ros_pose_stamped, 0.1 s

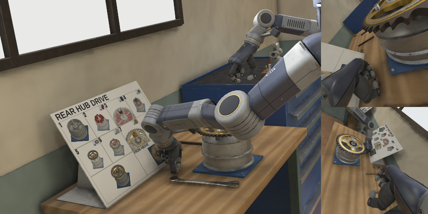R 392 -321 205, 0 1 -100, 77 64 1, 17, tips 17 25 107, 17 70 108, 6 43 74, -10 40 66, -22 39 60. L 580 -4 -2, 0 0 -100, -7 100 0, 7, tips 17 -30 106, 18 -60 108, 7 -43 74, -10 -40 66, -21 -39 60. Base. Camera 171 1263 544, 32 -92 -24, -95 -29 -12
right_pose: {position: {x: 0.3918, y: -0.3214, z: 0.2048}, orientation: {x: -0.424, y: -0.906, z: -0.003, w: 0.000}}
right_gripper: {position: 0.0168}
right_thumb: {thumb_x: 0.0170, thumb_y: 0.0246, thumb_z: 0.1066}
right_index: {index_x: 0.0173, index_y: 0.0697, index_z: 0.1075}
right_middle: {middle_x: 0.0061, middle_y: 0.0432, middle_z: 0.0739}
right_ring: {ring_x: -0.0096, ring_y: 0.0403, ring_z: 0.0657}
right_little: {little_x: -0.0216, little_y: 0.0386, little_z: 0.0598}
left_pose: {position: {x: 0.5800, y: -0.0041, z: -0.0023}, orientation: {x: 0.037, y: -0.999, z: -0.001, w: 0.002}}
left_gripper: {position: 0.0065}
left_thumb: {thumb_x: 0.0170, thumb_y: -0.0304, thumb_z: 0.1064}
left_index: {index_x: 0.0180, index_y: -0.0604, index_z: 0.1080}
left_middle: {middle_x: 0.0065, middle_y: -0.0434, middle_z: 0.0740}
left_ring: {ring_x: -0.0098, ring_y: -0.0401, ring_z: 0.0661}
left_little: {little_x: -0.0215, little_y: -0.0390, little_z: 0.0598}
base: {forward: 0.0000, left: 0.0000, turn_left: 0.000}

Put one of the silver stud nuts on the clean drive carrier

right_pose: {position: {x: 0.3919, y: -0.3213, z: 0.2048}, orientation: {x: -0.424, y: -0.906, z: -0.003, w: 0.000}}
right_gripper: {position: 0.0170}
right_thumb: {thumb_x: 0.0170, thumb_y: 0.0247, thumb_z: 0.1066}
right_index: {index_x: 0.0180, index_y: 0.0693, index_z: 0.1078}
right_middle: {middle_x: 0.0061, middle_y: 0.0432, middle_z: 0.0736}
right_ring: {ring_x: -0.0097, ring_y: 0.0404, ring_z: 0.0651}
right_little: {little_x: -0.0214, little_y: 0.0386, little_z: 0.0599}
left_pose: {position: {x: 0.5802, y: -0.0043, z: -0.0023}, orientation: {x: 0.037, y: -0.999, z: -0.001, w: 0.002}}
left_gripper: {position: 0.0009}
left_thumb: {thumb_x: 0.0181, thumb_y: -0.0337, thumb_z: 0.1046}
left_index: {index_x: 0.0190, index_y: -0.0570, index_z: 0.1063}
left_middle: {middle_x: 0.0065, middle_y: -0.0434, middle_z: 0.0712}
left_ring: {ring_x: -0.0098, ring_y: -0.0401, ring_z: 0.0632}
left_little: {little_x: -0.0204, little_y: -0.0390, little_z: 0.0569}
base: {forward: 0.0001, left: 0.0000, turn_left: 0.000}
